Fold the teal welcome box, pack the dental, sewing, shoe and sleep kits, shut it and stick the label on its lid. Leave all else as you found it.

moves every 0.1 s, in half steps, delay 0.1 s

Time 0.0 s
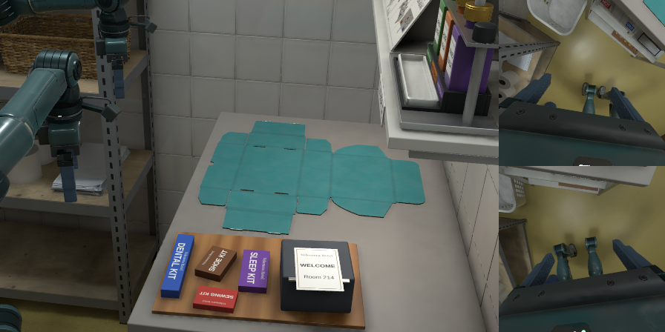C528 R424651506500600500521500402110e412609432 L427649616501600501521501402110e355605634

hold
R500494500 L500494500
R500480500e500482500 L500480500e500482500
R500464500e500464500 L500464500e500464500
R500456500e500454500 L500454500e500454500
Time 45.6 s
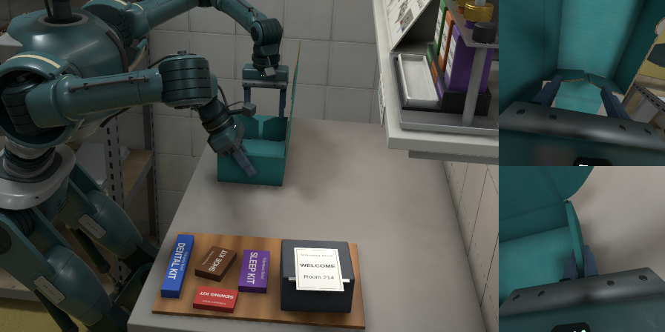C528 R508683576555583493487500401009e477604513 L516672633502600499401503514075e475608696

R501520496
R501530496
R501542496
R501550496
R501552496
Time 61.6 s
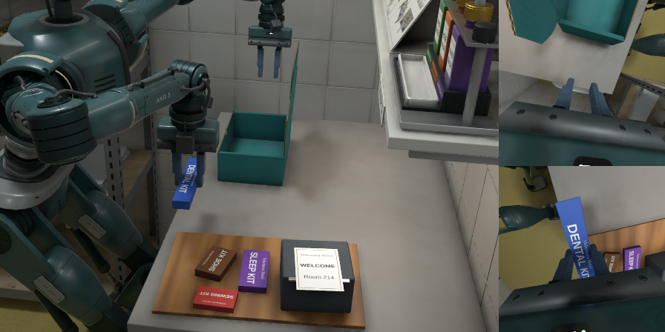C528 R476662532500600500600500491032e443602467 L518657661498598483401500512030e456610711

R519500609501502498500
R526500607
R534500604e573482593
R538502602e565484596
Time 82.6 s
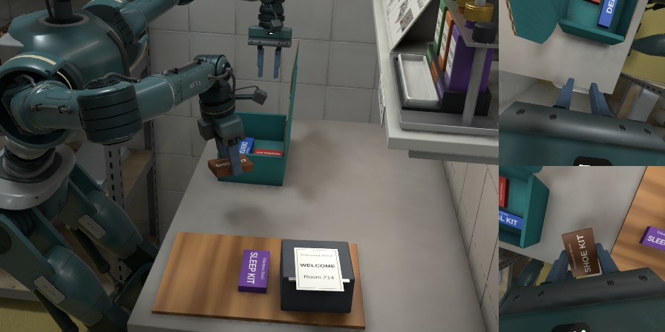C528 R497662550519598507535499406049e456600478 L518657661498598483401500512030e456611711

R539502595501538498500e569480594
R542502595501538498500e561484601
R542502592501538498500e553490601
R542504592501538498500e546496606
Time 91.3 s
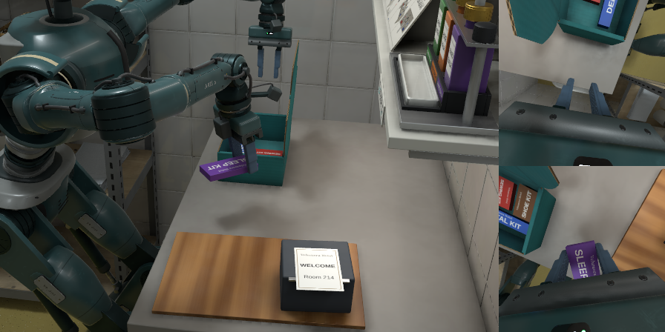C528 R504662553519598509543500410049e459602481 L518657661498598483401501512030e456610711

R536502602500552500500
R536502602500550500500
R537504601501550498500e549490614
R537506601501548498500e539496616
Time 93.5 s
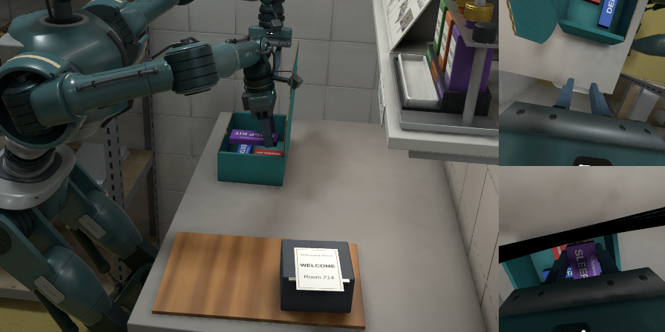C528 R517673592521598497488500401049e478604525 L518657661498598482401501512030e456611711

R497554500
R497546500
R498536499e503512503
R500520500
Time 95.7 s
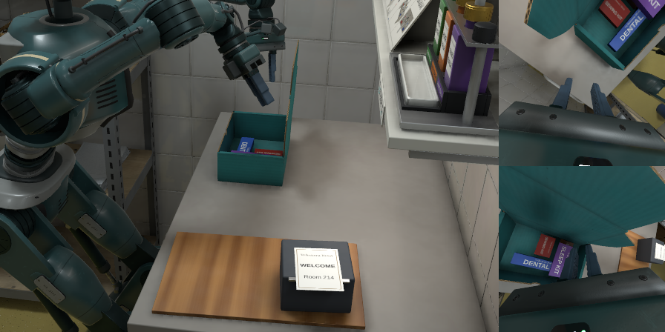C528 R515642591560575473539443428006e467579534 L514659654510598482409502459036e452611713

R500420497451442474500 L485508474497438500500e496494502
R500422497451442474500 L487508473498440499500e504496498
R505424497453446475500 L487508473498440499500e508496497
R527430497462458480500 L485508474497440497500e509490492
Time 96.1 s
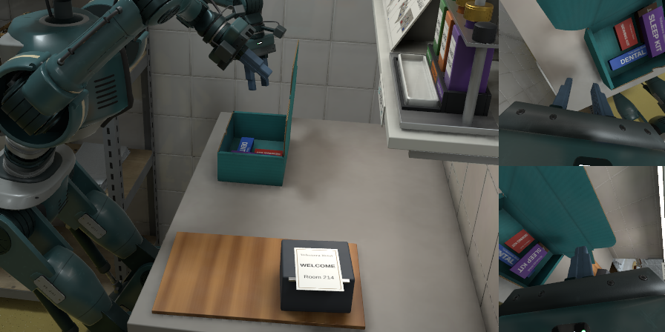C528 R515623590585550482546414479000e458569530 L511661647520597488440502420036e453610712

R551438494475472486500 L485508474497440497500e514488491
R577460490488486492500 L487508473498440499500e522486487
R589482489 L487514473497442500500e527484481
R560498491 L485534466497460500500
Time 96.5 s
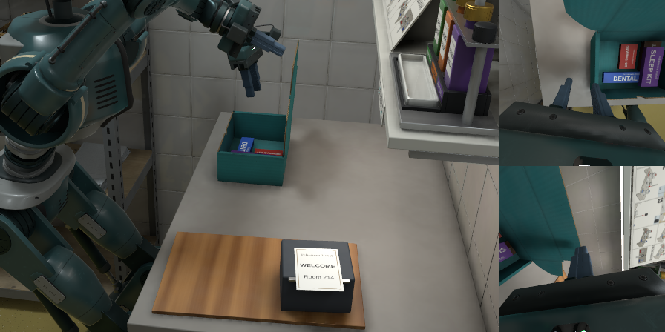C528 R527614589590542489542409495000e458569526 L508662642525597494474501404036e457607709

R523500498 L483548459498480499500
L488536471
L495514488
hold
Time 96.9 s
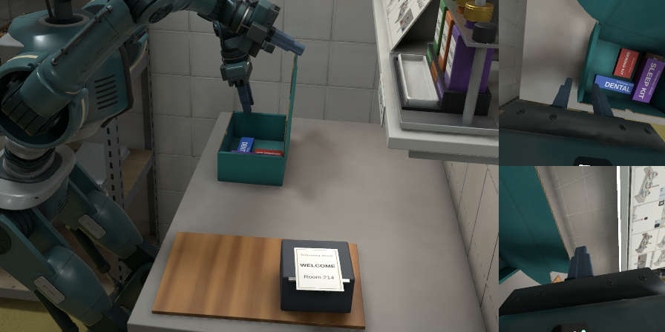C528 R532614588590542489542409495000e459570526 L506669636526596497487500401036e462607706

hold
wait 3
R499502502
hold
hold
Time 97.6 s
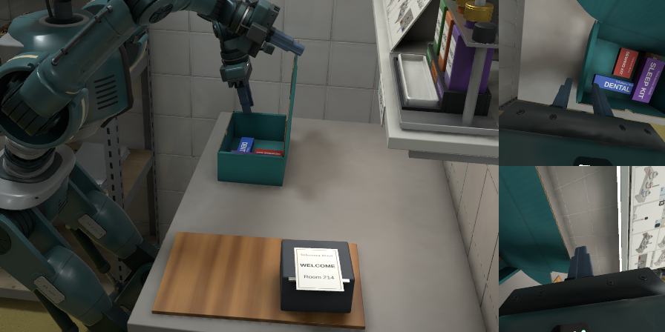C528 R532614588590542489542409495000e459570526 L506669636526596497487500401036e462607706

hold
R497504497 L511532496500500500482
R494508498 L519558493500500500464
L515546495
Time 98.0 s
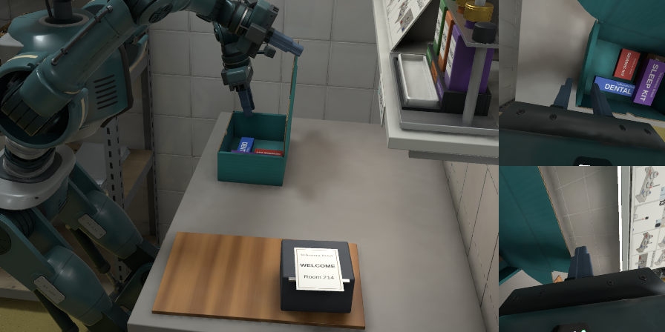C528 R531615588590542489542409495000e459570526 L508675635526597497487500401025e465608705

L505516497
hold
L500500500
hold
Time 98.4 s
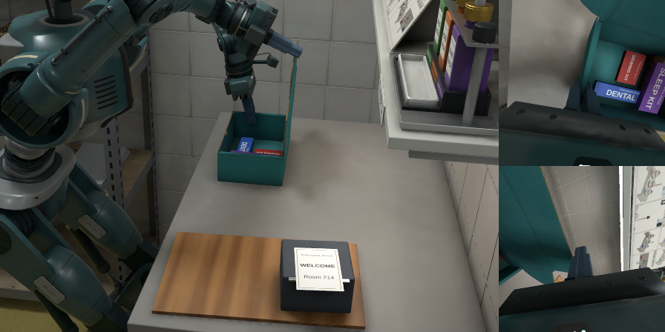C528 R531615588590542489542409495000e459570526 L508678635526597497487500401009e465609704

R500502500 L500502500
R500510500 L500508500
R497518500e502498507 L500516500
R485516503 L500518500
R469510505
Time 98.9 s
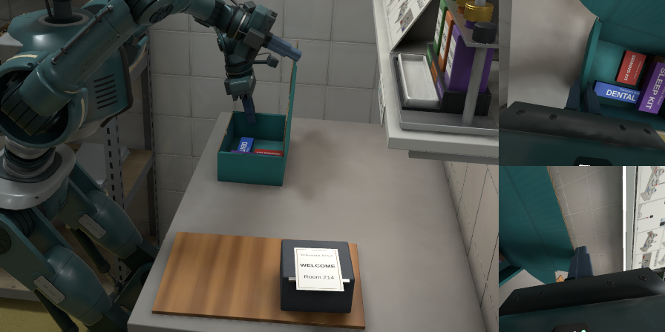C528 R530618588590542488541409495000e459570527 L508678635526596497487500401009e466608704

R457514507
R451520508500500503500
R451532508501500508500
R454544508501500517500
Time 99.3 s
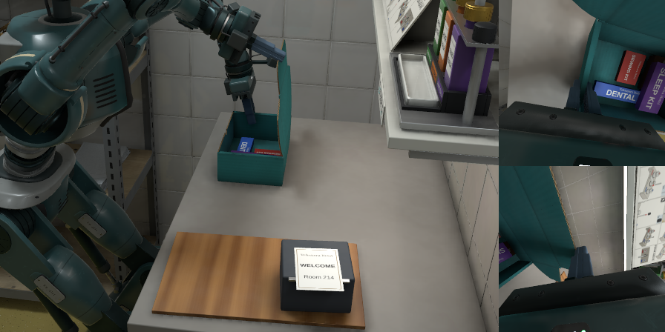C528 R518619589590542488542409494000e457568527 L508678635526596497487500401009e466609704

R465560507503500527500e507510501
R476572506504500532500
R489570504503500524500
R496558502
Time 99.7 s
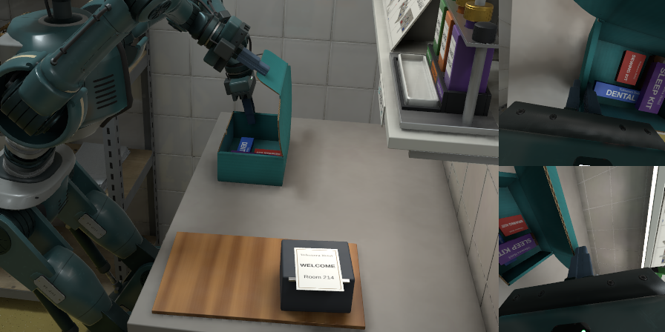C528 R513631590582556489555417492000e459570527 L508678635526596497487500401009e466609704

R506560500
R512556492
R503534460e502504470
R490514423500500506540e485492429
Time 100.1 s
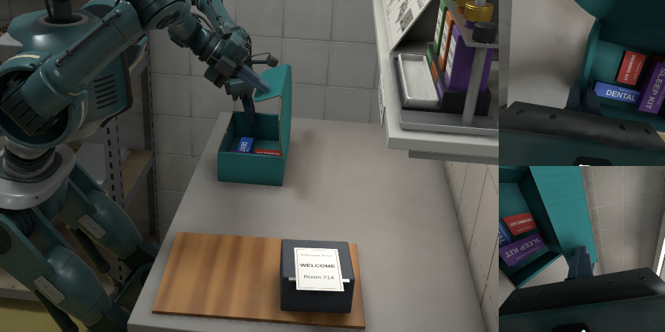C528 R513639586582557490556418492000e462573527 L509678635526596496487500401009e466609704

R485506408508498515540e478496391
R485512413516494524540e475512370
R487522423525488538540e471536356
R488526434535486549540e465556354
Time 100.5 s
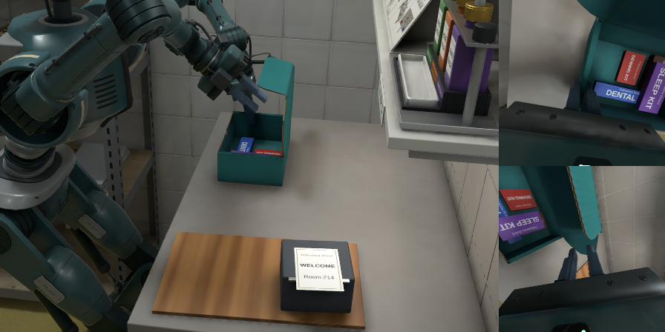C528 R509642568568573504573433486033e457576501 L509678635526596497487500401009e466609704

R492528442538484554540
R496530446538484554533
R507538458538484554500
R519544472536484553500
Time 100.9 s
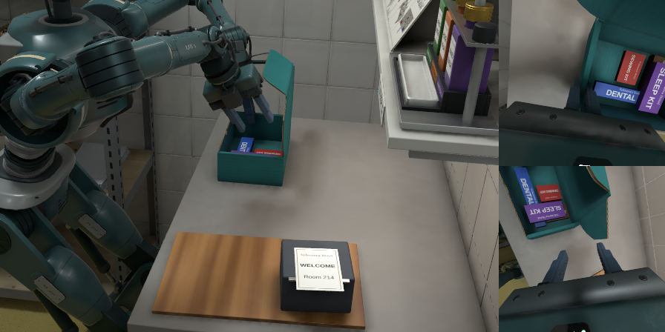C528 R509647559538587530592466481064e451592478 L509678635527596497487500401009e466609704

R530550481536484553500
R533550486535486549500
R524534494523490531500
hold
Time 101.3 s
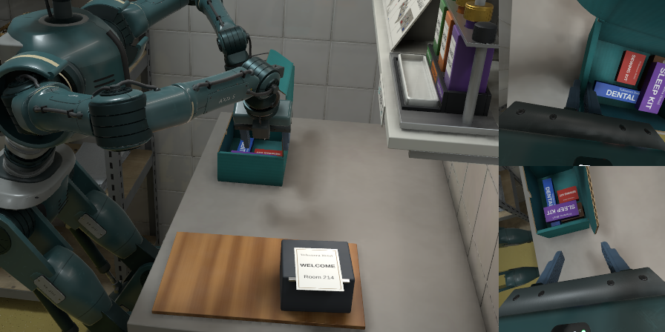C528 R515656555506585552599501487070e456608476 L509678634527596497487500401009e466609704

hold
R502500501500500500500
hold
hold
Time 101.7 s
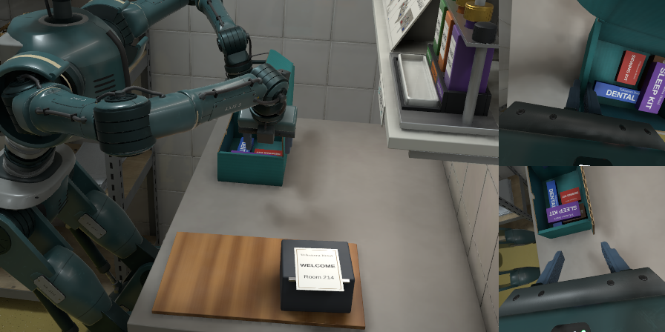C528 R514656556505585553599502487070e456608476 L509678635527596497487500401009e466609704

hold
hold
hold
R503502500
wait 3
R502504528e511490515
R494506553
R473504553
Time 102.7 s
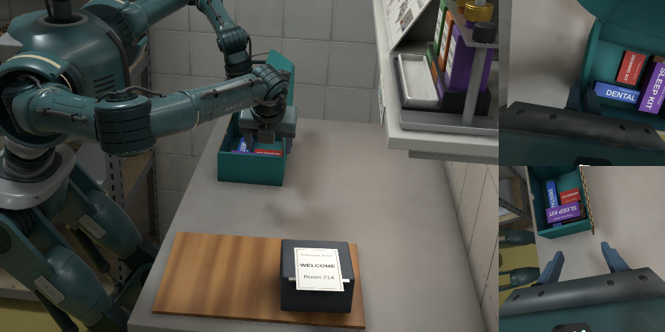C528 R515656559505585553599502487070e459607478 L509678634527596497487500401009e466609704

R452502537
R446500538
R454500544500500500500
R467502553e513480522
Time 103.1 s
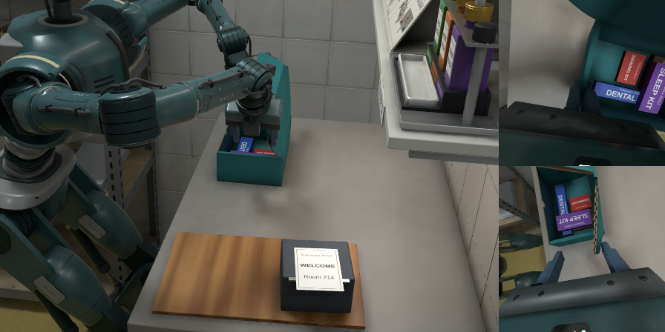C528 R505657568506585553599501486070e458605479 L509678634527596497486500401009e465609704

R483506557
R496514547
R507524532
R520538517
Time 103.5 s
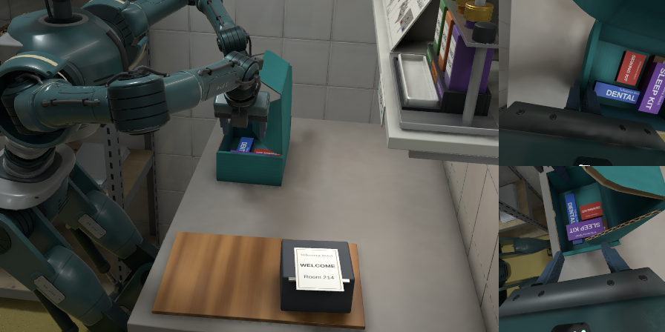C528 R502659578506585553599502487070e463603485 L509678634527596497486500401009e466609704

R526550507
R520550501
R513542501e507516504 L499516502
R507540501e508510507 L499508502
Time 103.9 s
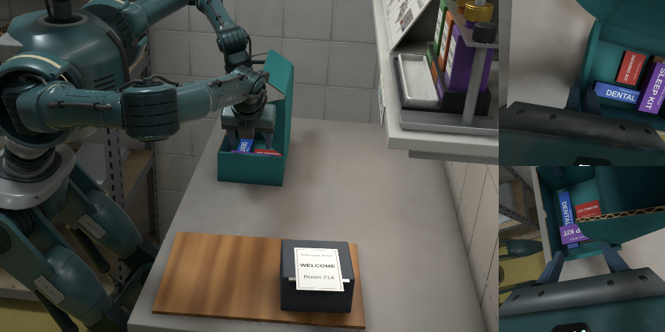C528 R506667579506585553599501487070e465608486 L509678634527596497487500401009e466609704

R504538501 L499502502499500502521
R500532500 L499500502
hold
hold
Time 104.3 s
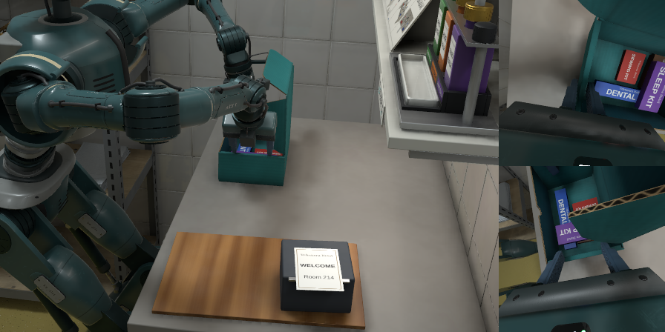C528 R506670579507584554599500487069e466608486 L508677635526596496487500401030e465609704

L503494500
L496462505
L490428512500506500525
L492424528500530497500e447496534
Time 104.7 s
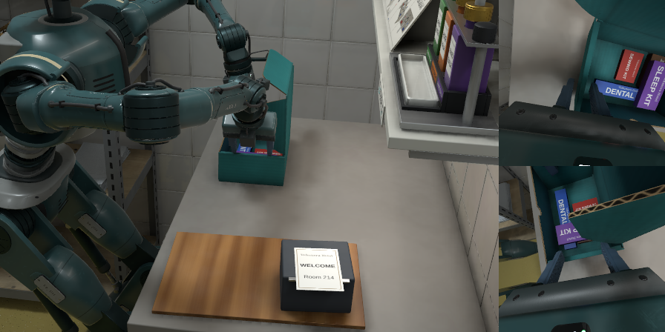C528 R506670579507584554599500487069e465608486 L507672635526596496487500401031e462607706

L500436543500558494500e429514545
L509450553499572492500e425534546
L520456557498576490500e433536537
L537468556498576490500
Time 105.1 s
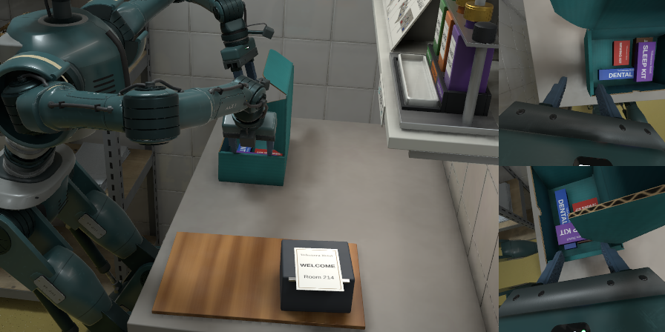C528 R506670579507584554599500487069e465609486 L507658645527595485448501414055e448613715

L553478549498576490500
L564486539499576489500
L571488528499576489500
L577496506499576489500
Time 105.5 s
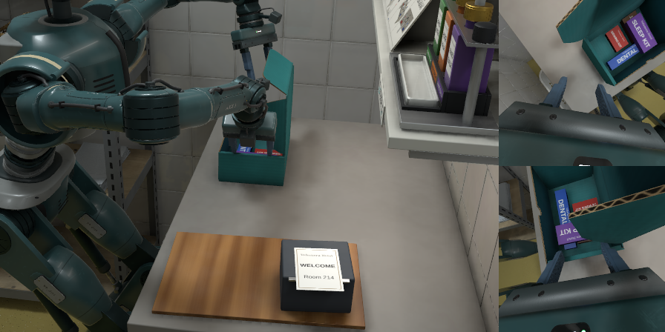C528 R506670579507584554599500487069e465609486 L519653655520593468409506460055e448614715

L580500487499576489500
L582502479499576489500e581470449
L582502476499576489500e585474439
L583502477499576489500
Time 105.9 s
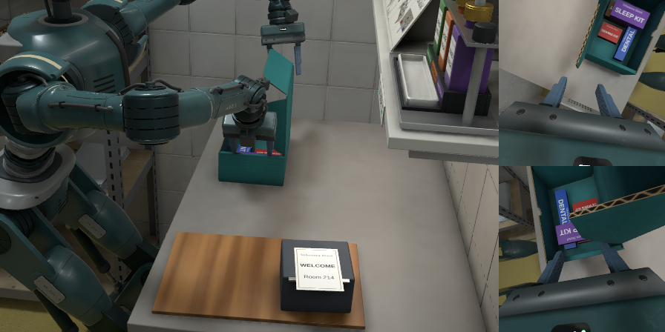C528 R506670579507584554599500487069e465608486 L533652652508592461401512507055e465608705

L576504479499570489500
L550504485499544492500
hold
L506502502
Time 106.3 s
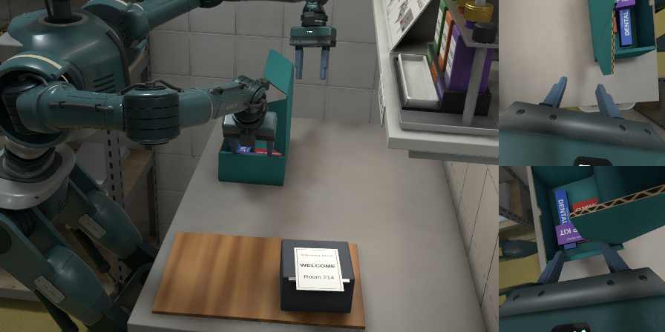C528 R506670579507584554599500487069e465608486 L545653648497591459413517546055e476608694

L503502503500500500500
L504502501
hold
L503504497
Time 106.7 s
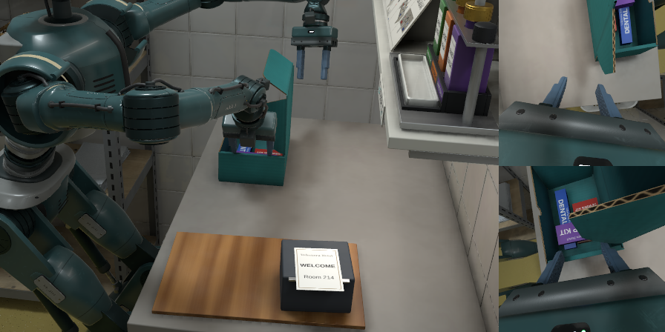C528 R506670579507584554599500487069e465608486 L545653648497591459413518546055e476608694

L497506476500498500500
L489508458
L466508463e483494517
L445504478e466494534
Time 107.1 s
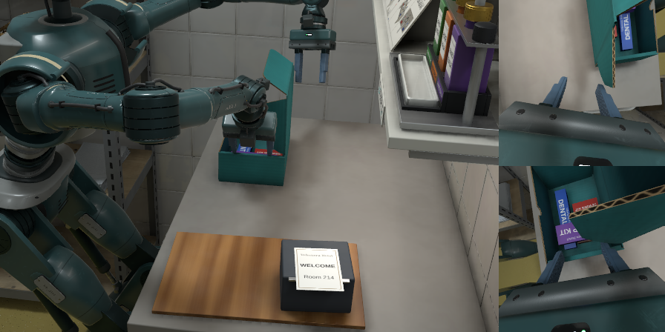C528 R506670579507584554599500487069e465608486 L540653641498591459413518545055e475608695

L436498479e460494537
L442490469
L456480462500500503500
L469474463
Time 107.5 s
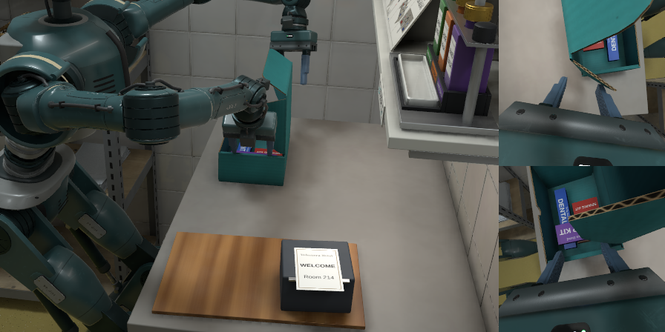C528 R506670579507584554599500487069e465608486 L530651636498591459413518545055e469606700

L482472463
L488476465
L479484482
L466492497
